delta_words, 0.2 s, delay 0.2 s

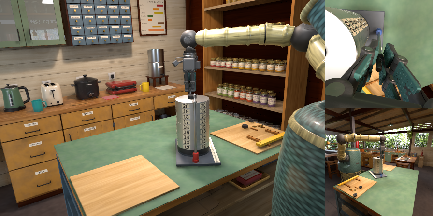R 126 236 1170, -1 100 0, 29 0 96, 12. Camera 529, -2 27 96, 100 6 0

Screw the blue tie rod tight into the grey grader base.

R right 0 cw 48 close 12
